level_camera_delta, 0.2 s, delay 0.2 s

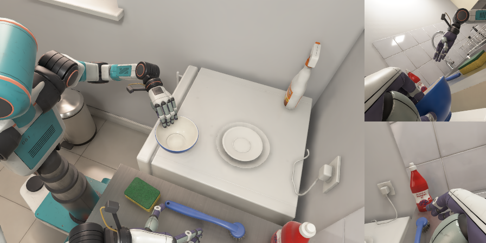R 0 672 181, 53 54 66, 82 -11 -57, 93, tips 15 -10 122, 21 103 119, 4 105 123, -13 105 119, -28 101 98. L -56 774 545, 28 71 -64, -29 70 65, 1, tips 17 -39 120, 19 -59 121, 3 -51 121, -12 -53 118, -28 -63 108. Camera 1715, 1 81 58, 100 -1 0

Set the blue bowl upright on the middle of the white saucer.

R499500499500500500500 L582476498499489499499t505462474i501521492m502511494r501503499l500501499
